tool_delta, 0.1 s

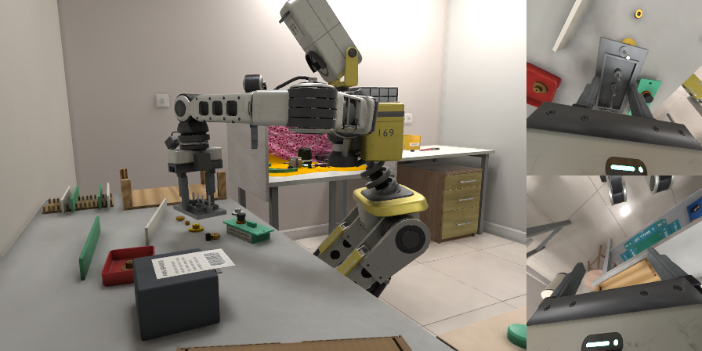R -32 107 1295, 0 100 0, 0 0 -100, 110. L -151 195 804, 2 100 -1, 82 -1 58, 50. Base. Camera 1022, 0 17 99, 100 2 0

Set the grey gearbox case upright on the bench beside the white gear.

R500500500 L500500497500500500490 B500500500
